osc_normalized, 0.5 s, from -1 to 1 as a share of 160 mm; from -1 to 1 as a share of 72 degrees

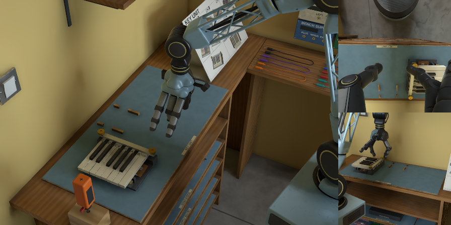R 598 128 202, 0 0 -100, -20 98 0, 59, tips 0 -42 176, 30 125 157, 0 40 178, -30 124 157. Camera -124 1021 1223, 49 -57 -67, -76 -65 0

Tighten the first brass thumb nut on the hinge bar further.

done
